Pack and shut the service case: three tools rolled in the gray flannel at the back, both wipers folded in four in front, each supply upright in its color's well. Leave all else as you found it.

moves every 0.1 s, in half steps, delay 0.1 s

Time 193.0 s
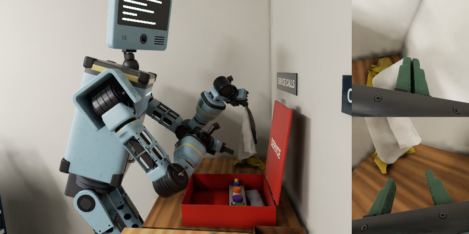C509 R559599567574550544551500414051e490591474 L587545595562550560575485435002e510574594

R505506512502506494500
R513512521504514492500
R516518529505518490497
R518518535507520488500e481514559
R516518533507520488500e483510557
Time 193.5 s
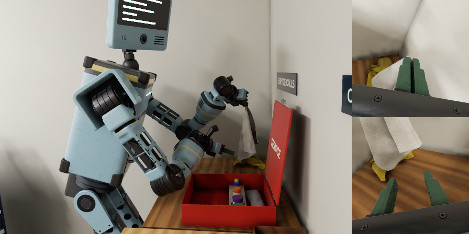C509 R562602572582544538542500409045e487594482 L587545595562550560575485435002e510574594

R511512525505516490500
R505508516502510492500
hold
R502502502
hold
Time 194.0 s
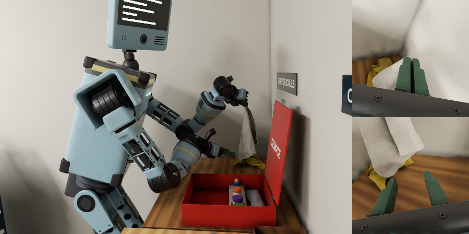C509 R564605577588537530532500405045e484596492 L587545595562550560575485435002e510574594

hold
hold
hold
hold
hold
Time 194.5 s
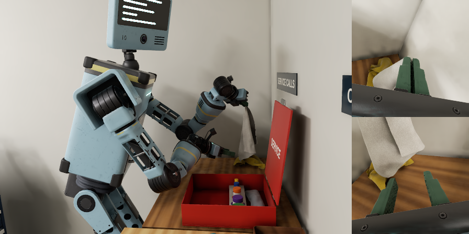C509 R564605577588537530532500405045e484596492 L587545595562550560575485435002e510574594

hold
hold
hold
R502500498500502500500 L500500496
R506500496500504500500 L500500492500498500500
R508502494500508498500 L501500488502496498500
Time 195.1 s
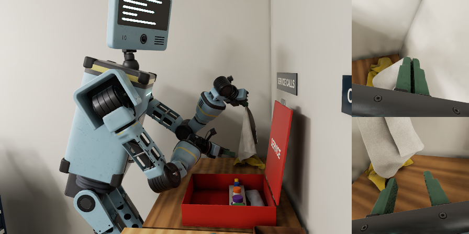C509 R564605577588537529532500405045e484595492 L587545594562550560575485435002e510574594

R512502493500510496500 L501500484502494498500
R515502491500510496500 L501500480
R515502489502512496500 L501498478502494498500
R515502489502512496500 L501500478502494498500
R515502491500512496500 L501500478502494498500
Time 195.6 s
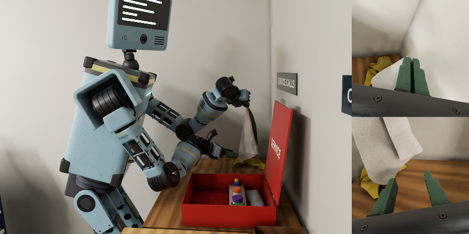C509 R568606575592534521522500403045e483596495 L588545589560548564578485439002e511572590

R515502491500512496500 L501500480502494498500
R515502491500512496500 L501500480502494500500
R515502491500512498500 L501500480500494500500
R517502491500512498500 L501500478500494498500
R517504491500512496500 L501500478502494498500
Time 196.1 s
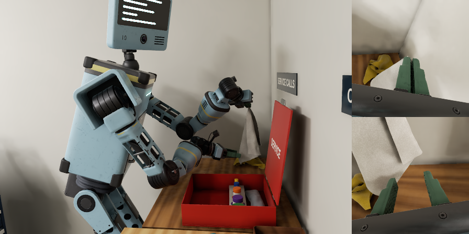C509 R572606572594531511512499401045e483595499 L588545584557547568581485443002e511569586

R515502491500512496500 L501500478502494498500
R515500491502512496500 L501500478502494498500
R515502489502512496500 L501500480502494498500
R513502491500512496500 L501500480
R512502493500512496500 L501500480500496500500
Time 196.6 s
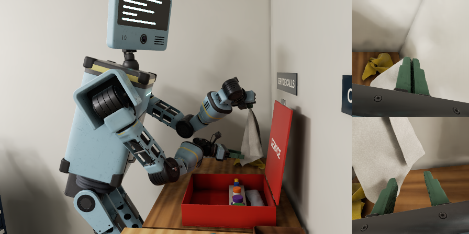C509 R576607570596527500500500400045e483594503 L588545578553544572584485448002e512566581

R510502495500508498500 L501500486500496500500
R506500496500504500500 L500500492e508490502
R502500496500502500500 L500500496
L500500500500498500500
R500502500
